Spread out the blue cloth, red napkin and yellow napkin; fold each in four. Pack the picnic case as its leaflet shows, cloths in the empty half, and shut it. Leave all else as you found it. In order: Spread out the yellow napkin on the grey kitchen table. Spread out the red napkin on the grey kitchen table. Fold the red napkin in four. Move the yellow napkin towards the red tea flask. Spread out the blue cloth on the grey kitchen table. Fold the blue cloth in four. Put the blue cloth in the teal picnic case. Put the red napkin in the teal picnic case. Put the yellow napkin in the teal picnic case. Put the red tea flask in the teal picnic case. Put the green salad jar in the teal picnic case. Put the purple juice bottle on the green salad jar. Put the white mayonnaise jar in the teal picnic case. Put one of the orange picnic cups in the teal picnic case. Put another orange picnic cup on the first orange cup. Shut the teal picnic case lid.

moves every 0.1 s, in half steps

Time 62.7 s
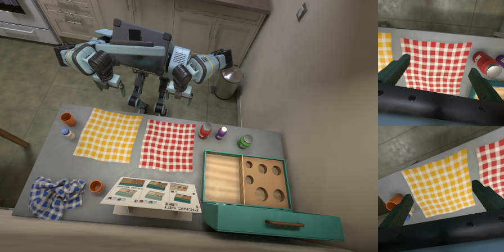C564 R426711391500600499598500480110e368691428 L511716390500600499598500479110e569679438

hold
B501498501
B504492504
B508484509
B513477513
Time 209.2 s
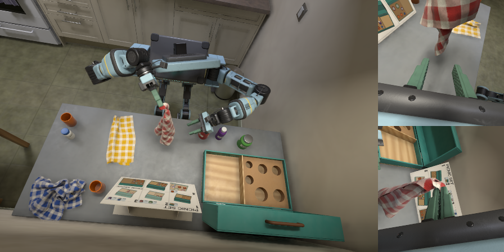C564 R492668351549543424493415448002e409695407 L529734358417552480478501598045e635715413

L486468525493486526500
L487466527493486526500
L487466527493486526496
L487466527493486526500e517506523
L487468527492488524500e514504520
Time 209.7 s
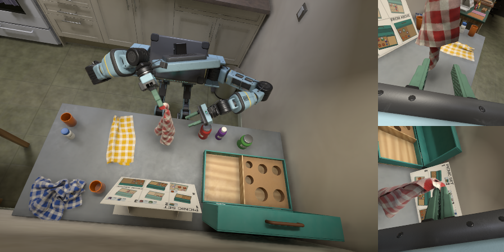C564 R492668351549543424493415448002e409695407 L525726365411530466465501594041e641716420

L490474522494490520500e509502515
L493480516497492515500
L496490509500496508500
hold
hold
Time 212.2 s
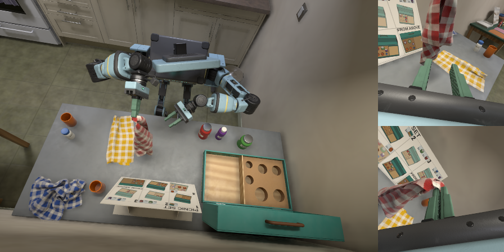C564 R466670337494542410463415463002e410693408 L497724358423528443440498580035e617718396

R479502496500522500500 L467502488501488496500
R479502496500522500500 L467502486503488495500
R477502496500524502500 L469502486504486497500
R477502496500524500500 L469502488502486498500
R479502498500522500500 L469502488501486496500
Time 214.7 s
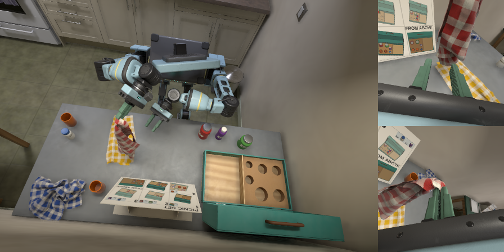C564 R451672334448542426449415487002e420687407 L476725349447537424418500557035e582711385

hold
hold
hold
hold
hold
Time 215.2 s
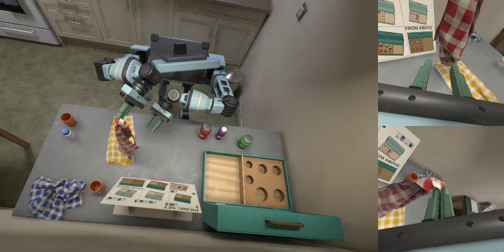C564 R451672334448542426449415487002e420687407 L476725349447537424418500557035e582711385

hold
hold
hold
hold
hold
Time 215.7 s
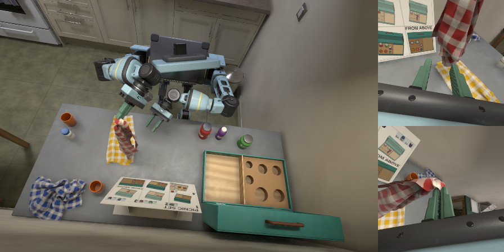C564 R451672334448542426449415487002e420687407 L476725349447537424418500557035e582711385

hold
hold
hold
hold
hold
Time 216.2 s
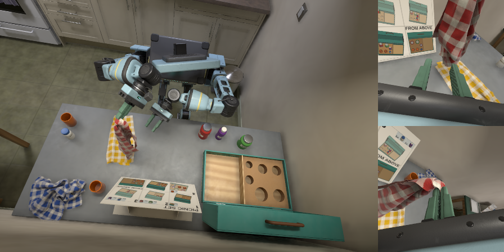C564 R451672334448542426449415487002e420687407 L476725349447537424418500557035e582711385

hold
hold
hold
hold
hold
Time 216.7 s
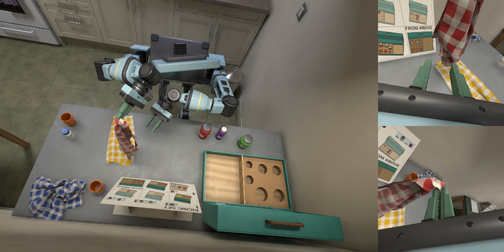C564 R451672334448542426449415487002e420687407 L476725349447537424418500557035e582711385

hold
hold
hold
L499500494500502500500e500494502
L500500488500506500500
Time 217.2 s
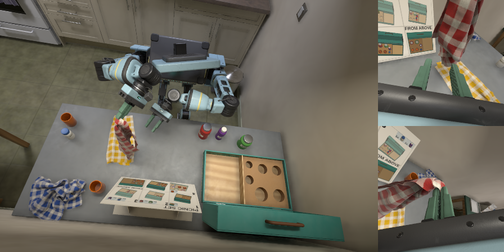C564 R451672334448542426449415487002e420687407 L475725348446537425419500558035e582711385

L499498476500510500500
L500500465500514500497
L498500460500518500500
L498500458500520500500
L498500458500520500500
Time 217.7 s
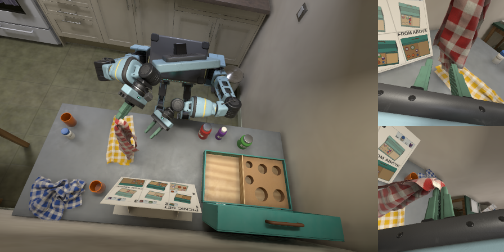C564 R451672334448542426449415487002e420687407 L475725339435537434428500570032e586714385

L498500458500520500497
Re500500500 L495500460500520500500e504498501
L493500461500520500500e496494503
L487500464500514500500
L480506467500508500500
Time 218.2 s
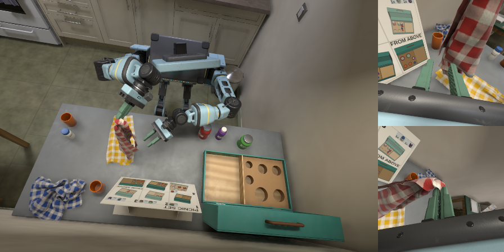C564 R451672334448542426449415487002e420687407 L472725328426538445440500580029e586714385

L470510471
L466510472
L467510474
L469508477
L479506484
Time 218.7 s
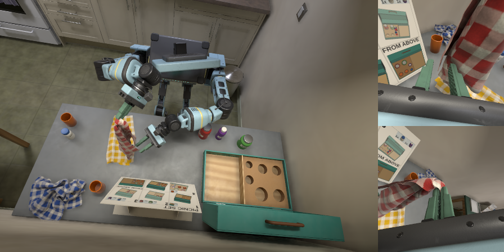C564 R451672334448542426449415487002e420687407 L464727321425538445441500581029e576716383

L486504490
L493502495
hold
hold
L502500500
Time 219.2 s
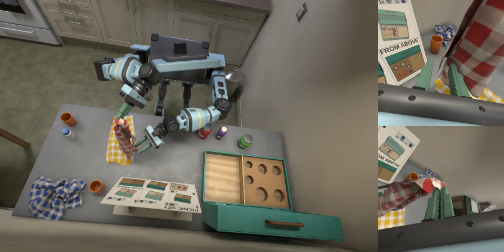C564 R451672334448542426449415487002e420687407 L462728321425538445441500581029e573717383

hold
hold
L500500500500500500493
L495500497
L491500494500500500486
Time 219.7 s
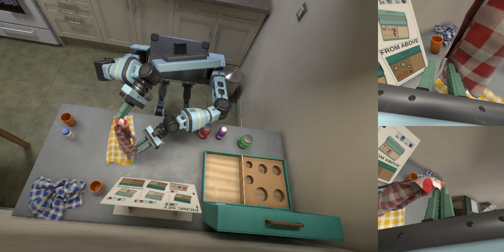C564 R451672334448542426449415487002e420687407 L462728320425538445441500581016e573717383

hold
L498500498
hold
L500500500500500500486
hold
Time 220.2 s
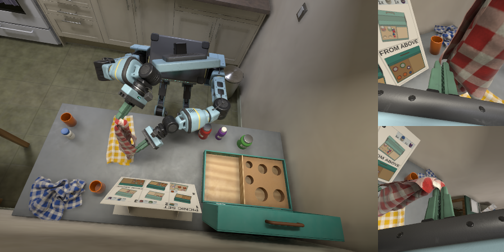C564 R451672334448542426449415487002e420687407 L462728320425538445441500581002e572717383

hold
hold
hold
hold
hold
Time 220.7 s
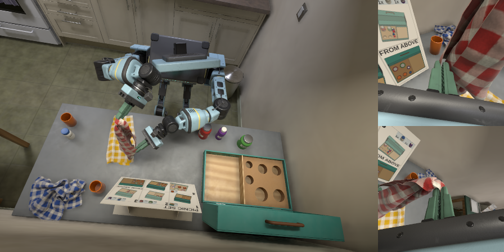C564 R451672334448542426449415487002e420687407 L461728320425538445441500581002e572717383

hold
hold
hold
hold
R500500502500498500500 L506498499
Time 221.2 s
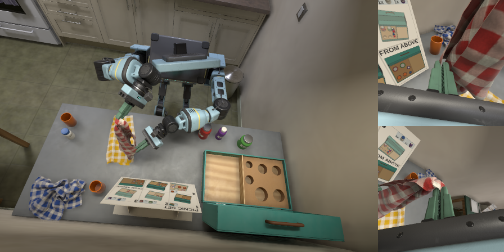C564 R451672334448542426449415487002e420687407 L462728320425538445441500581002e572717383

R502500502500496500500 L512496500
R504500501500492498500 L525492503
R507498503500488498500 L536490505e535486503
R509498504498484500500 L550486505502500500500
R509498506498480500500 L558484505502500498500
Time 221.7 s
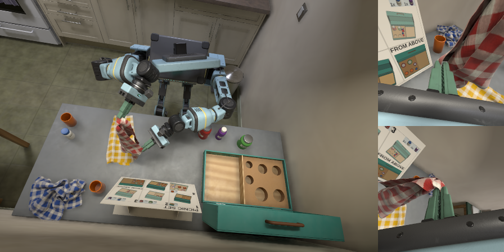C564 R452672335456542420451415482002e417688408 L471725320425538445441500581002e579715384

R511500504500478500500 L564482506502498498500
R509502504502478500500 L564480506502498498500
R509506504500478500500 L564476506502500498500
R507508503500478500500 L563474508502500498500
R509510502500478500500 L561474509502500498500
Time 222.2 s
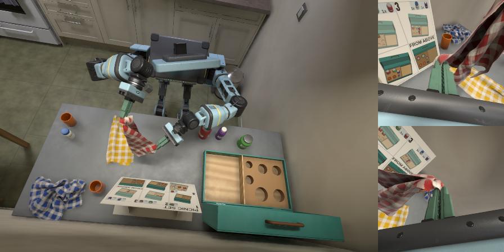C564 R455673336474542413456415472002e410691409 L488719322427540445440500580002e594713387

R509510502500476500500 L561474509502500498500
R509514502500476500500 L560470507e547486522
R510516500500478498500 L560468507502498498500
R510518500500478500500 L559466509504498497500
R513520502500478500500 L559466511
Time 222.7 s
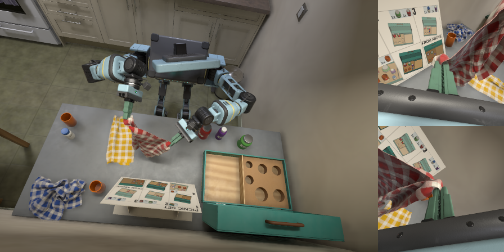C564 R457677337492542410463415464002e403697410 L504711325428542445439500580002e606710392

R514520499500478500500 L557464510502500498500
R518520499502478500500 L555464510
R518522499502478500500 L555460512502498498500
R520524500500476500500 L555460512
R522520500500476500500 L553458512502500498500
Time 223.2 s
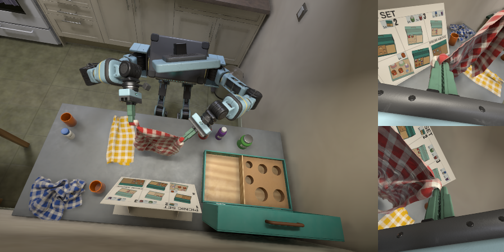C564 R462683337512542410471415456002e398703410 L519701328429544445439500579002e616708398

R526520499500478500500 L551460511502500498500
R528518499500478500500 L551458513502498498500
R526518499500480500500 L551460511
R522514500500482498500e494508501 L543466510502500498500
R518512499500486500500e494508501 L534472508
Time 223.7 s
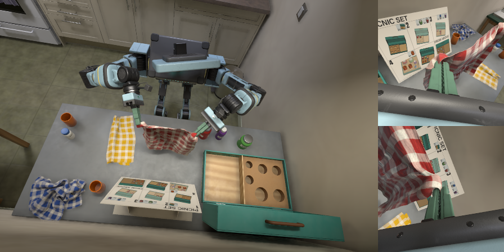C564 R469687337528542414479415452002e396708410 L532690331430546446439500579002e621706403

R510508500500490500500 L523482506502498500500
R506506499 L515488503
R502504500500498500500
L504498499
R496500499 L502500500500500500500
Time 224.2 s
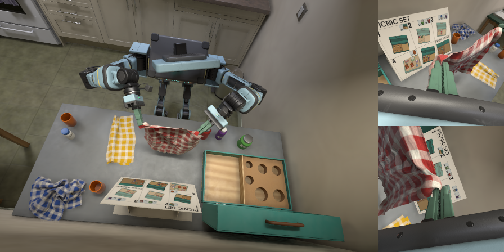C564 R471688337532542415482415451002e396709410 L534688332430547445438500579002e622705404

hold
hold
hold
hold
hold
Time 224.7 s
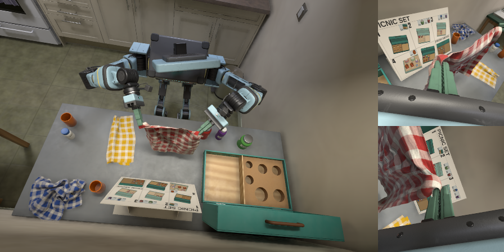C564 R471688337532542415482415451002e396709410 L534688332430547446439500579002e622705404

hold
hold
hold
hold
hold
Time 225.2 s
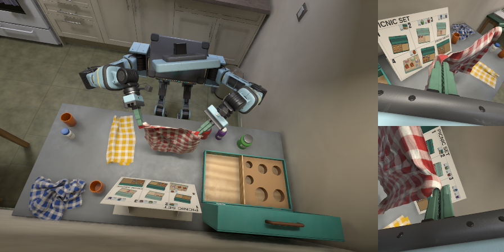C564 R471688337532542415482415451002e396709410 L534688332430547446439500579002e622705404

hold
hold
hold
hold
hold
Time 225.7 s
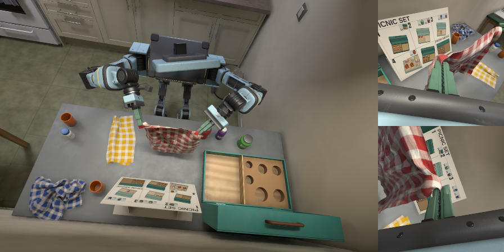C564 R471688337532542415482415451002e396709410 L534688332430547446439500579002e622705404

hold
hold
hold
hold
hold
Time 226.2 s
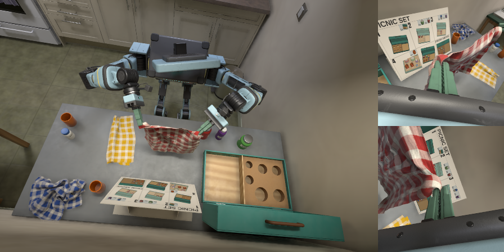C564 R471688337532542415482415451002e396709410 L534688332430547446439500579002e622705404

hold
hold
hold
hold
hold
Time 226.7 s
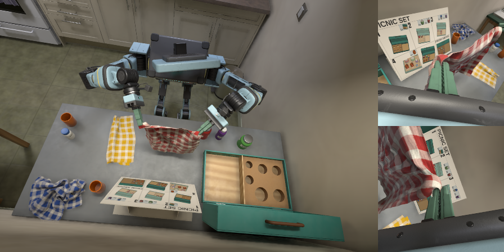C564 R471688337532542415482415451002e396709410 L534688332430547446439500579002e622705404

R495500497 L502500498498500498500
R497500493502502502500 L503500493497500496500
R497502486503500504500 L502502489495502493500
R496502480503500504500 L501504486491504487500
R495504472503500506500 L502504479487506484500
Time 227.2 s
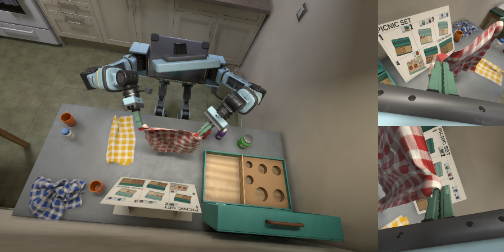C564 R471688334532544416484415449002e397709409 L534689330432549445441508580002e620704403

R496506468505500505500 L501504475484506483500
R498506466505498505500 L503504473484506481500
R498504466503498506500 L503506475486506478500e483486495
R498504466503498506500 L501504475484506479500
R498504466505498505500 L501504475484506479500
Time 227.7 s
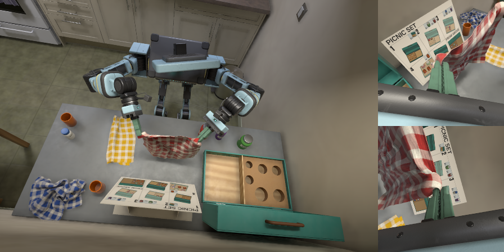C564 R471690325533549419489417446002e402709405 L534690323438553442449530581002e616702401

R498502466505498505500 L501504473484508479500
R498504466505498505500 L503504473484508481500
R498504466503498506500 L501504475484508481500
R498504466503498506500 L501504475486506480500
R498506466505498505500 L501504475486506478500
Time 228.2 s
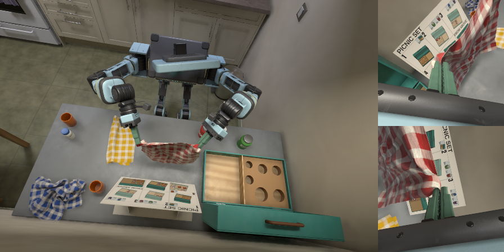C564 R471691315533553422494419442002e408708402 L534691316444556439462549579002e611701398

R498506468505498505500 L501504475484506479500
R500504467503496506500 L503502475484508481500
R500504467503496506500 L503502475484508481500
R500506467505498505500 L501502475484508481500
R498506468505498505500 L501504475486506480500
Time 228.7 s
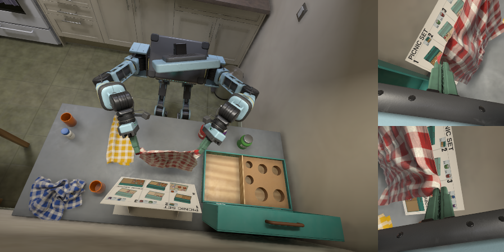C564 R471692307533558426500421438002e416706399 L535691310450556434478566572002e607700396

R498504468503498506500 L501504475486506480500
R500502467503498506500 L502502477486506480500
R501502471503498506500 L503502481486506482500
R500502478503498504500 L503500483489506486500
R499502486 L502500487492504491500
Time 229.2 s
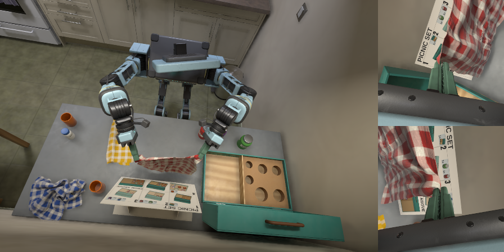C564 R471693299532562428504423436002e426703396 L535692304455556431493576565002e603699395

R498502490500500502500 L501500494495502495500
L500500498
hold
hold
hold
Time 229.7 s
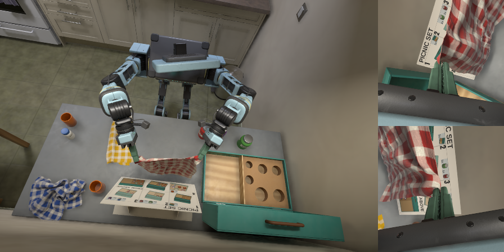C564 R471693298532562428505423436002e428702396 L535692304455555430495577564002e602699395

R498500500
hold
hold
hold
hold
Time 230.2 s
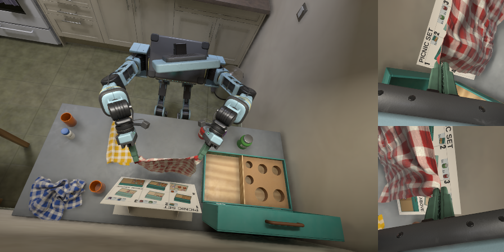C564 R471693298532562428505423436002e427702396 L535692304455555430495577564002e602699395

hold
hold
hold
hold
hold
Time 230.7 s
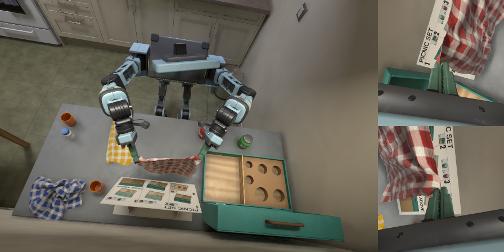C564 R471693298532562428505423436002e427702396 L535692304455555430495577564002e602699395

hold
hold
hold
hold
R498502502 L500504502
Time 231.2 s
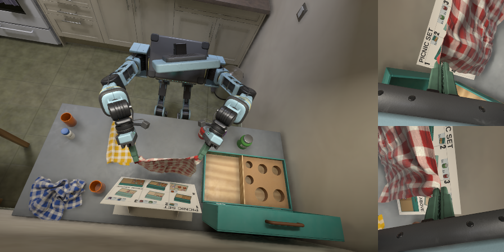C564 R471693298532562428505423436002e427702396 L535692304455555430495577564002e602699395

R498508502 L501508504
R497516505502500502500 L499514506
R498522509502502502500 L498522511502498498500
R495530515503504504500 L497532515504498497500
R494536520503504504500 L495538519504498497500
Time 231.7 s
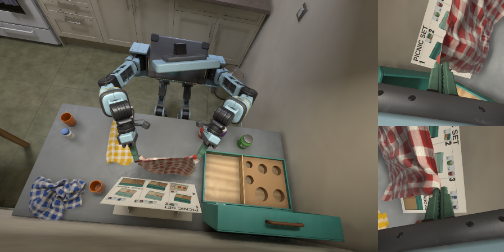C564 R470699301530563429505424435002e423705396 L534698306457557430495576565002e605701395

R494544523503504504500 L494544523504498499500
R493550528505504505500 L495546529504496497500e524504510
R494552534507504505500 L496550533507496495500
R495550538507502505500 L495548540509494492500
R494550542507502505500 L496550542509492492500
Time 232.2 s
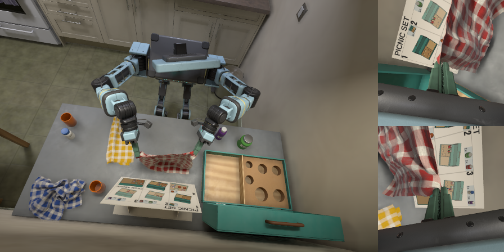C564 R469712309525568431506427431002e412712398 L533711315462562431495572569002e610703397

R494548544509502502500 L496546543509492492500
R496546545509502502500 L498546545511492492500
R498546545509502504500 L496544545510492490500
R496546545509504504500 L496546545508492490500
R496548545509504504500e472510515 L496546545508492490500e501512496
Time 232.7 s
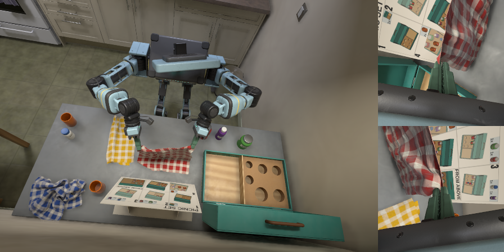C564 R468724321521573435506433426002e404717401 L532723327473570434495567574002e613703398

R496548543509502504500 L496546545511492492500e501516494
R496544543509502502500 L496546545511492492500
R496546545509502502500 L496546545508492490500
R496546545509502504500 L496546545508492490500
R496546543509502504500 L496546545511492492500
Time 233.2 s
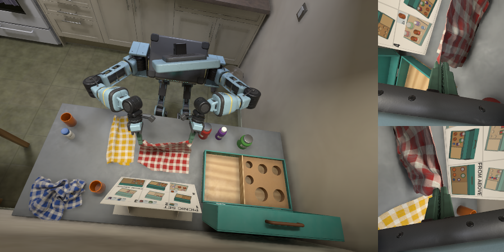C564 R467737333518578440507439421002e397721405 L531736339484577438494562578002e612705397

R496546543509502504500 L496546545511492492500
R496544545509502504500 L494546546511494492500
R497544547509502504500 L495544548511494492500
R495544548511502504500 L497542547511496494500
R495544548511502504500 L495542550511498496500e493498497
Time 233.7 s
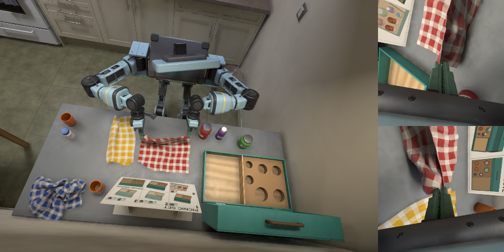C564 R466749346514584447507446416002e393725408 L530748351492583445493555584002e610706395

R497542547511502504500 L495542550511498496500
R497542549511502504500 L495542550511498496500
R497542549511502504500 L497542549511498496500
R495542548511502506500 L497542549511496496500
R495542550511502506500 L495542550511496496500
